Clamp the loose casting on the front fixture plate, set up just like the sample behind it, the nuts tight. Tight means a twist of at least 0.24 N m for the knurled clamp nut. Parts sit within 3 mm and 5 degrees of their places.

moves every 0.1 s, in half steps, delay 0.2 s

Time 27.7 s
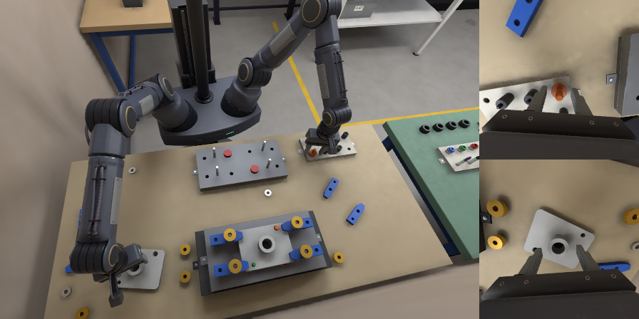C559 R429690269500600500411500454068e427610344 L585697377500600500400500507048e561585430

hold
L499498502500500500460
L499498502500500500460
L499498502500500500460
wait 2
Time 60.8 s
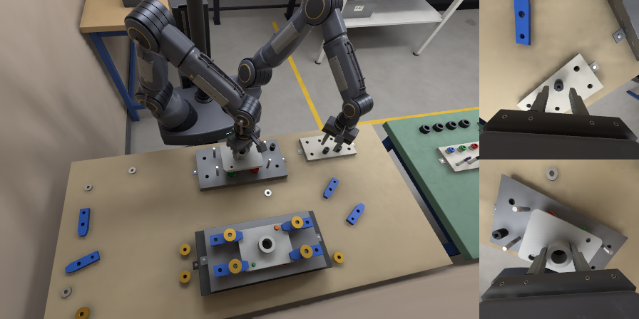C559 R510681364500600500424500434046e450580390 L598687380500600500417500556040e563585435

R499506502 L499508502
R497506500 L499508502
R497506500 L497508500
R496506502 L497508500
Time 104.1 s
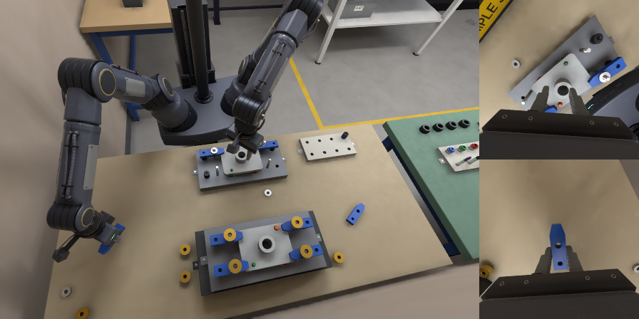C559 R411691291500600499408500540028e416595359 L513674360500600500417500556040e545581421

R543484536500464500500 L599504537
R545484537501464498500 L600506539
R545486537500462500500 L599506540
R543486536500462500500 L599506540
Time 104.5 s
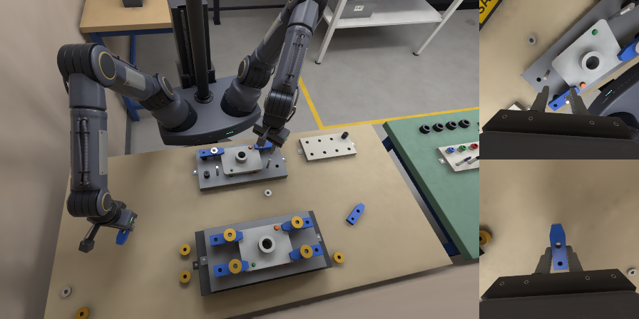C559 R420688298500600500401500513028e417590365 L535675368500600500417500556040e552580433

R542486534500464500500 L596504538
R542486534500464500500 L597506536
R542486534500464500500 L599506537
R540486536500464500500 L598506539
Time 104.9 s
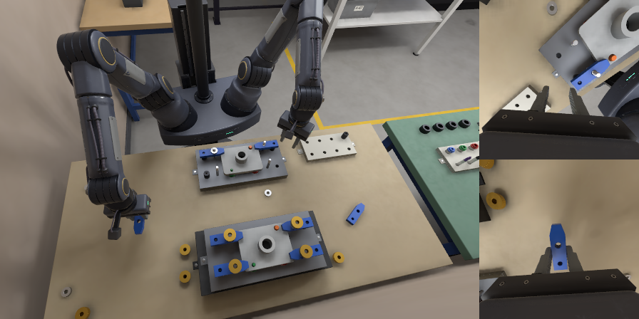C559 R429686306500600500401500484028e416586371 L557677376500600500417500556040e554579443

R543486536500464500500 L598504539500500500500
R543486536500464500500 L596504538
R543486536501464498500 L599506537
R540486536501464498500 L599506537
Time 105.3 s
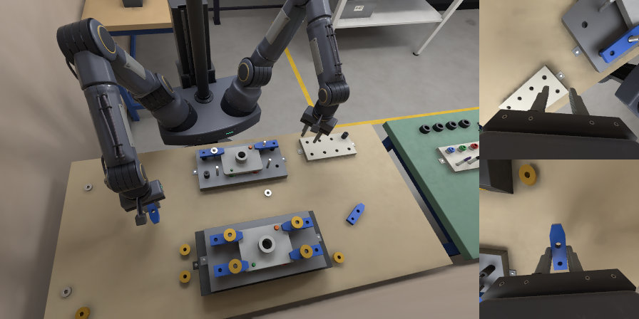C559 R439684313500600500409500458028e416584375 L578678383499600500417499556040e555580447

R542488534500464500500 L596504538
R543486536500464500500 L598506539
R542486537500464500500 L594510536
R540486536500462500500 L594512536
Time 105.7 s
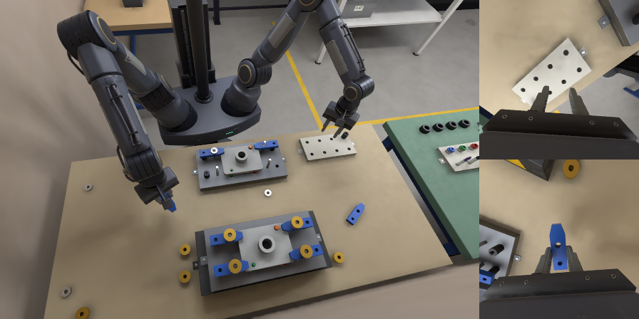C559 R448681320500600500425500434028e416582379 L600680391499600500417499556040e558581445

R542488534500462500500 L580516532
R542486534500464500500 L561520524
R540486536501464498500 L539524516
R539488535501464498500 L518522510
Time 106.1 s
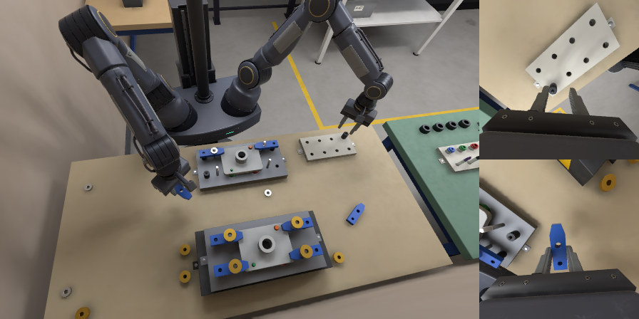C559 R457679327500600500443500418028e416581381 L617683398499600500417499556040e565585441

R542488534500464500500 L506510505
R542486534500464500500
R540488536500464500500
R540490536500464497500 L497498500
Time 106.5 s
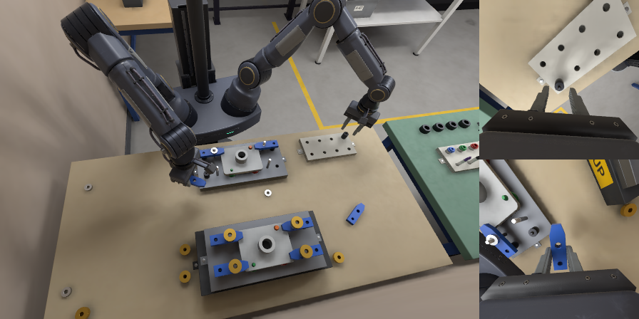C559 R468676335500600500472500404028e418580382 L623687400499600500417499556040e569588439

R540490536500464497500
R542492534500464500500
R542498534500462500500
R539506532500466500500
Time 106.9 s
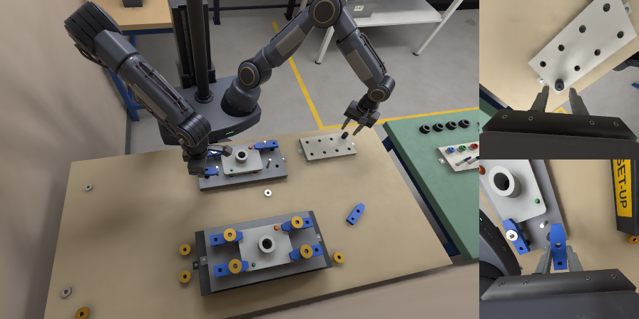C559 R476675342500600500496500400028e419580383 L623687400500600500417500556040e569588439

R525514523500480500500
R511516512
R501510506
R497502503
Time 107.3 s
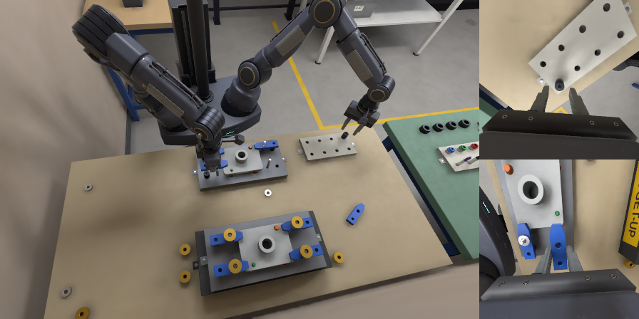C559 R484677348499600500519500402028e424580381 L623687400500600500417500556040e569588439

hold
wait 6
R494500501 L496498499
hold
R496498499
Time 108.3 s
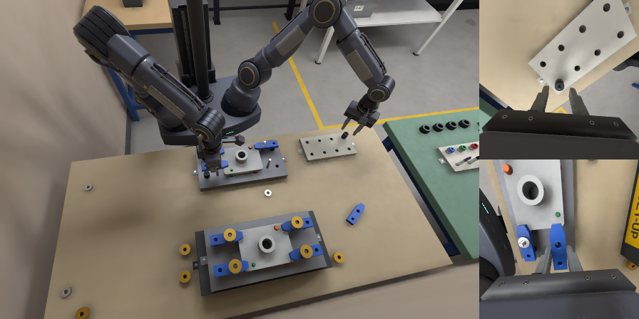C559 R485678348500600500519500402028e424580380 L623687400500600500417500556040e569588439

hold
hold
hold
hold
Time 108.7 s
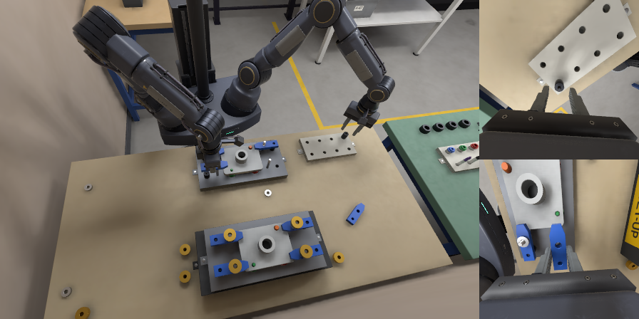C559 R484678348500600500519500402028e424580380 L623687400500600500417500556040e569588439

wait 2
R499498502 L497498503
R499502502 L497502503
R499506502 L497506503
R497508503 L497508500
R497508503 L497508500
R497508500 L496508502
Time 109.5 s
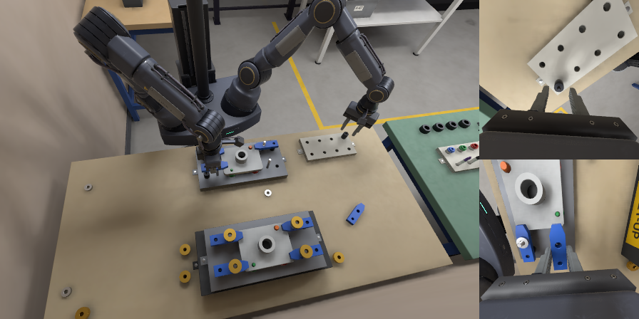C559 R484679348500600500519500402028e425581380 L623688400500600500417500556040e569588439

R497508500 L497508503
R499508502 L499508502
R499508502 L497508500
R497508500 L497508500
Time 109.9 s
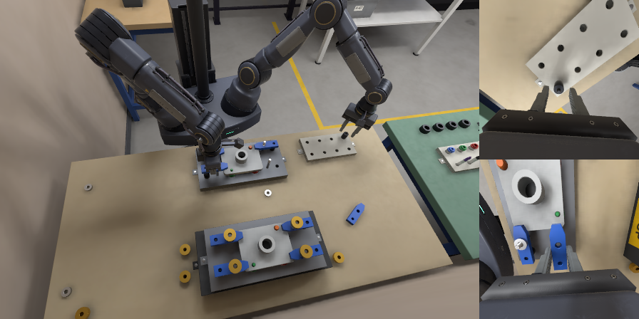C559 R484682348500600500519500402028e425581379 L623690400500600500417500556040e570588438

R496508502 L499508502
R497508503 L499508502
R499508502 L497508503
R499508502 L497508500
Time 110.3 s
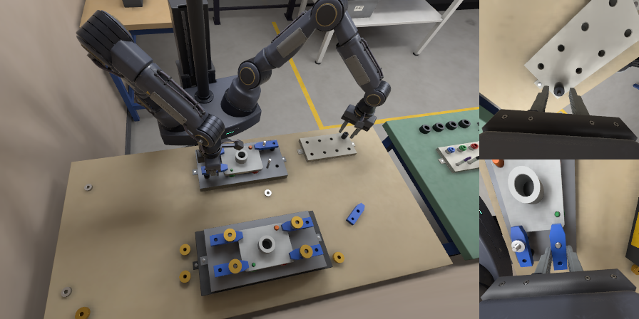C559 R484684348500600500519500402028e426581378 L623693400499600500417500556040e571589438

R499508502 L497508500
R497508500 L499508502
R497508500 L499508502
R499506502 L499506502
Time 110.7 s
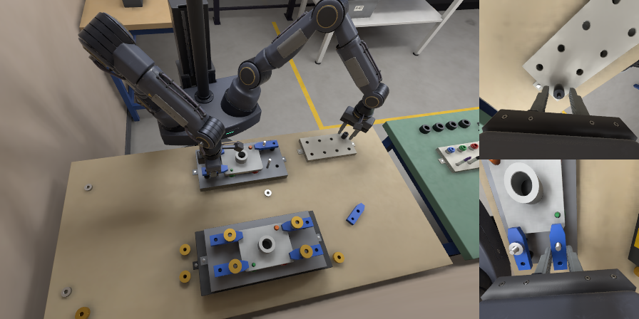C559 R484687348500600500519500402028e427582377 L623695400500600500417500556040e572590437

R499508502
R497506503
R497498500
hold
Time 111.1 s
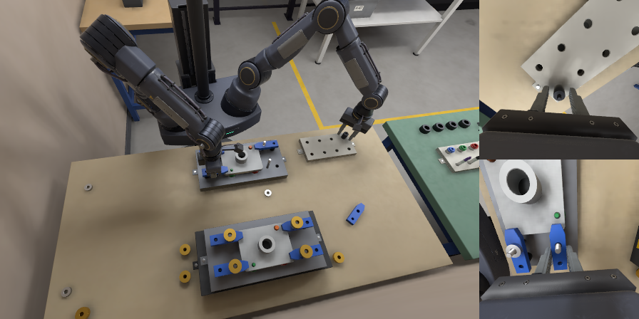C559 R484688348500600500519500402028e428582376 L623696400499600500417500556040e572590436

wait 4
R497498503500500500512 L497498500500500500460
hold
hold
hold
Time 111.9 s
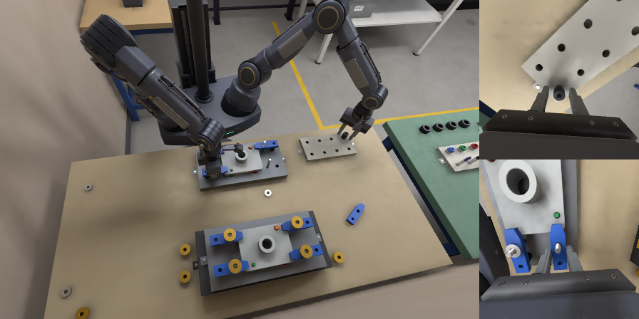C559 R484688348500600500519500402028e428582376 L623696400500600500417500556040e572590436

hold
R497500500 L499498502
hold
hold
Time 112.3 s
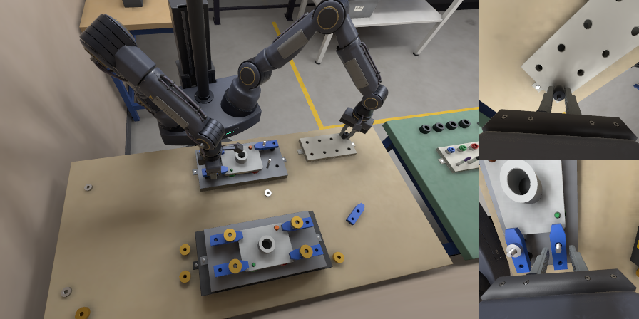C559 R484688348500600500519500402040e428582376 L623696400499600500417499556021e572590436

R497496500 L499494502
R494480501498498499500 L499480502
R486466501498500499506 L494462501498500499500
R454464499500512500500 L475446490
R423472493500526500500 L451442478
R402484490500532500500 L427456463
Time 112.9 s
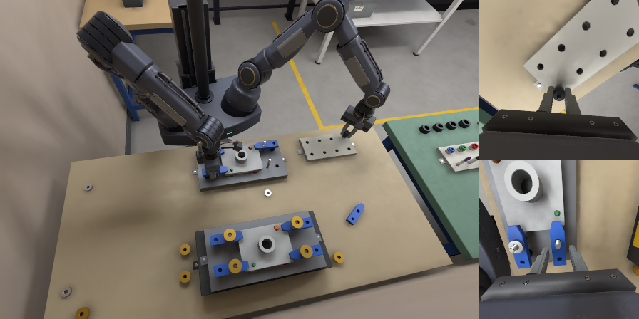C559 R483685348500600500519500402040e426581378 L623693400500600500417500556021e571589438

R395494489500534500500 L410472455
R395498489500532500500 L404488452
R395498489500534500500 L401494450
R395500489500534500500 L401498450
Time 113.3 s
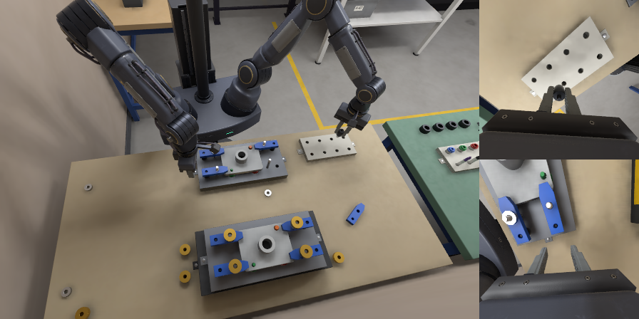C559 R464681346500600500497500400046e413579387 L609683392500600500417500556021e563584441

R397500490500532500500 L404498452
R394500490500534500500 L401498450
R397500490500534503500 L403498451
R395500489500534503500 L403500451
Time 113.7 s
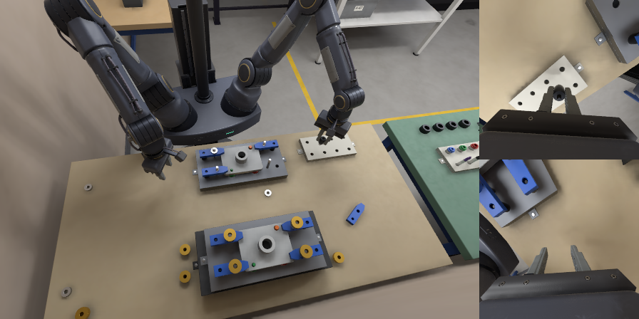C559 R441681343501600500472500404046e404578397 L587683381500600500417500556021e559582441

R395500489500534500500 L403500451
R397500490500534500500 L404500452
R397498490499532502500 L408504455
R398498491499532502500 L421510461
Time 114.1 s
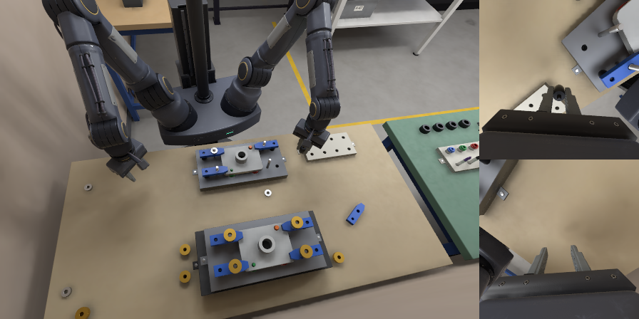C559 R418681341501600500448500415046e401578403 L566683370500600500417500556021e557581435

R395500489499534502500 L433518468
R397504490502534501500 L458522481
R397508490502534501500 L481522492
R404520491499532502500 L496512499
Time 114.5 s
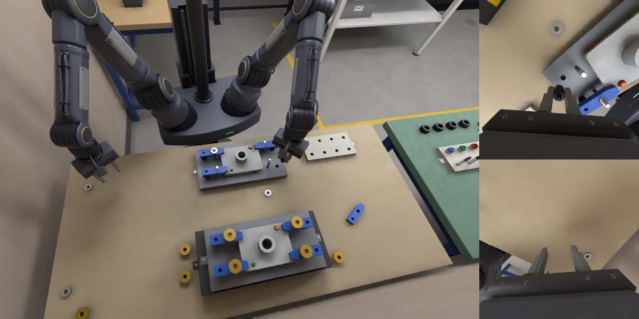C559 R399681339501600499431500428046e400578404 L550685362500600500417500556021e554583426

R415534493499530502500
R437548495499524502500
R463554498499514502500
R484544500
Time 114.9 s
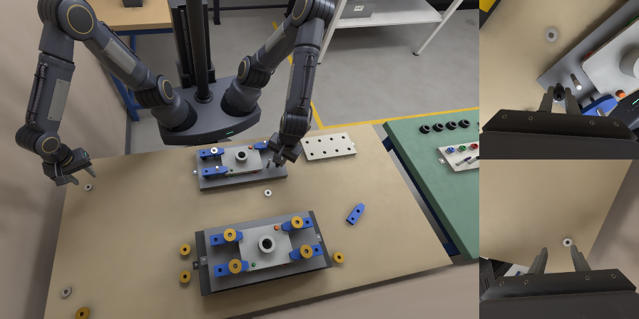C559 R375686336500600500413500450046e400580394 L546689360500600500417500556021e554583423

R496530502
R502514504500500500500
R502504504
hold
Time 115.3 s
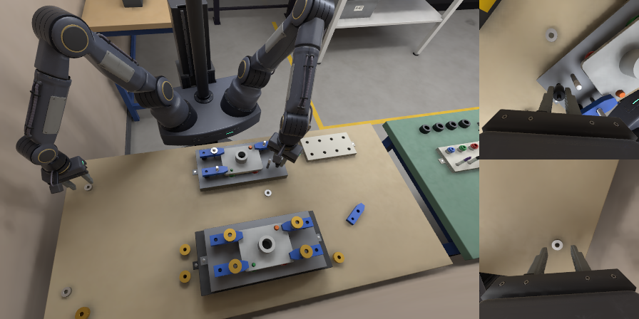C559 R369696336500600500410500455046e399583385 L546689360500600500417500556021e554583423

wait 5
R502498501 L500500503
R503498503 L503500503
R503498503
hold
hold
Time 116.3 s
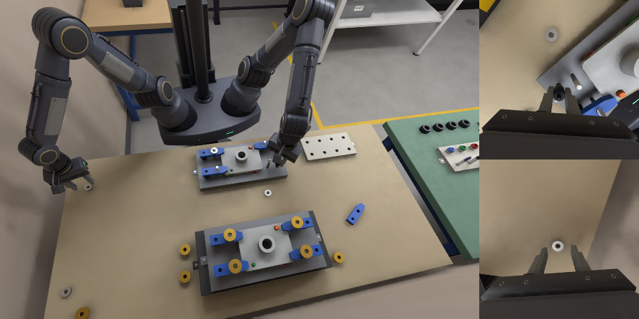C559 R370696336500600500410500456046e399584385 L546689360500600500417500556021e554583423

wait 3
R502498501 L500500503
R503500503
R503502503 L500502503
R503504503 L500506503
R502506501 L500508503
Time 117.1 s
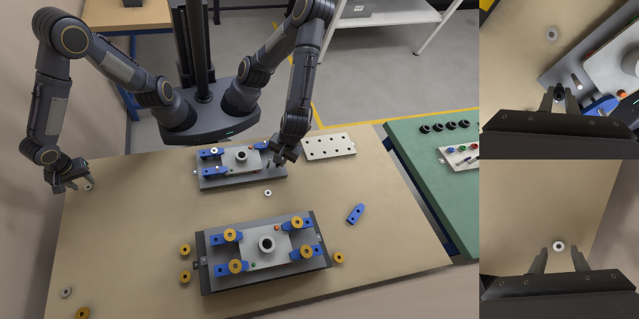C559 R370697336500600500410500456046e399584385 L546689360500600500417500556021e554584423

R500508503 L500508503
R500508503 L500506503
R500508503 L500506503
R500508503 L502508501
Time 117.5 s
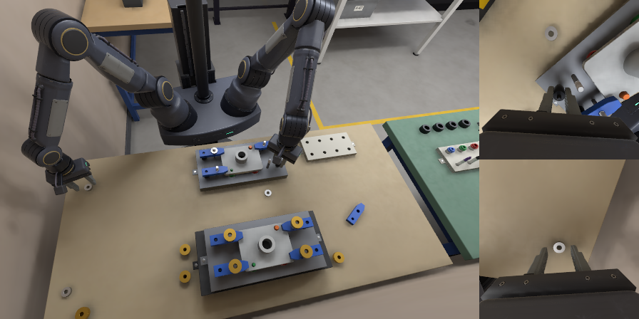C559 R370698336500600500410500456046e399584384 L546691360500600500417500556021e554584422

R500508503 L502508501
R500508500 L500508503
R500508500 L500508503
R502508501 L500506503
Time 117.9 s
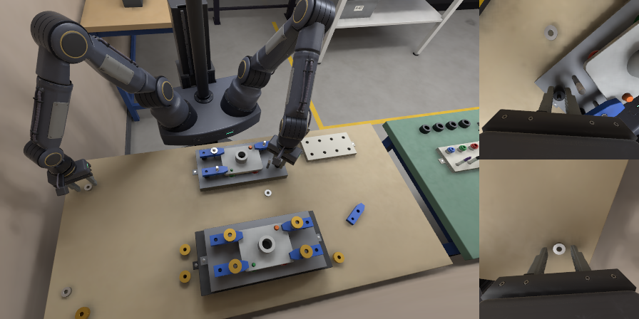C559 R370701336500600500410500456046e399585382 L546693360500600500417500556021e555584421

R500498503 L500498503
hold
hold
hold
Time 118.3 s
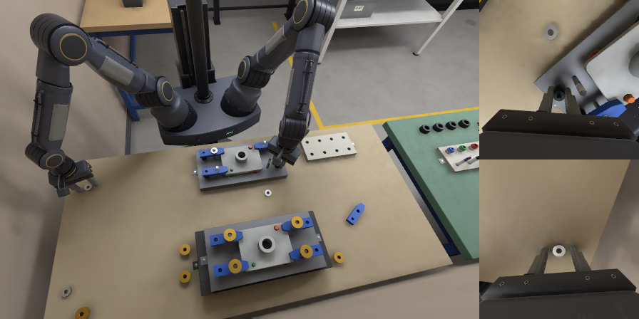C559 R370701336500600500410500456046e399585381 L546694360500600500417500556021e555585420

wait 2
R500504503 L500498503500500500513
R502510504500500500460
R503508503500500500460
R502502501500500500460 L502500501
hold
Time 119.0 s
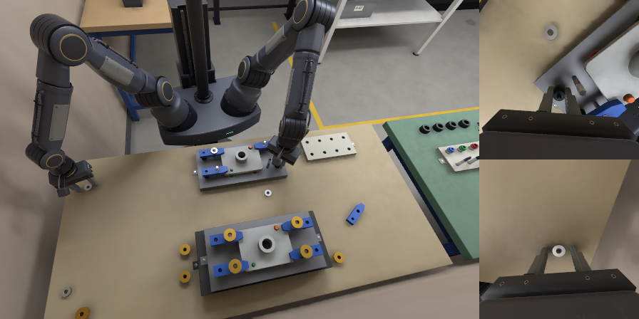C559 R370702336500600500410500456046e399586381 L546694360500600500417500556021e555585420

R499498502500502500465
hold
R500498503
hold
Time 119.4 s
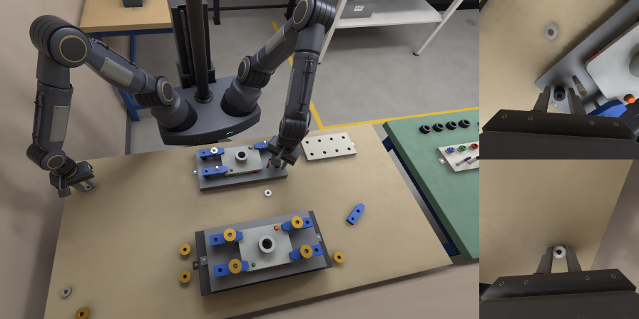C559 R370703336500600500410500456024e399586380 L546694360500600500417500556034e555585420

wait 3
R507480504 L500482503
R518460507 L502464501
R547454515 L508454499500504500500
R575456523 L516452493501508498540
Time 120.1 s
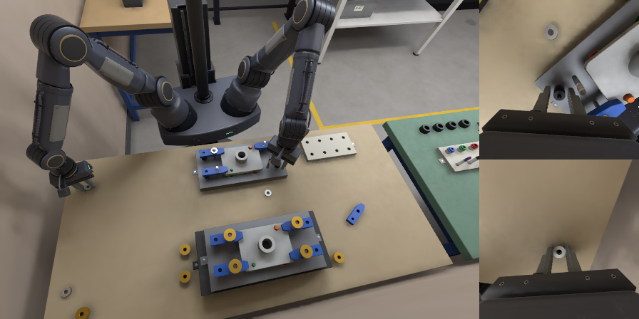C559 R371701336500600500410500456024e399585382 L546693360500600500417500556034e554584421

R592464527 L531466484504518498540
R598472526 L545478477505530497540
R602478527 L553488474507536495540
R600482530 L551494472505536494540
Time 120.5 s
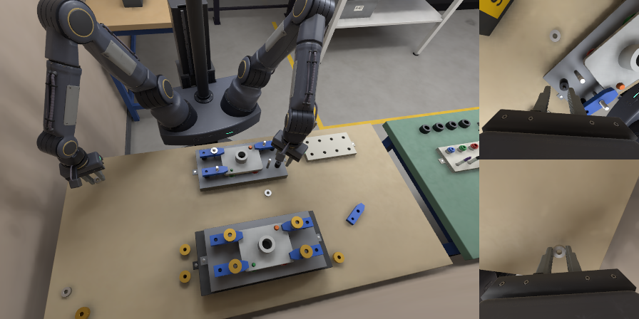C559 R385692340500600500410500456024e401580395 L550683358501600501421500562034e555583424

R602482530 L554496469504536493540
R601482529 L553498471504536493540
R602482530 L554498472504536493529
R601482529 L553498471504534493500
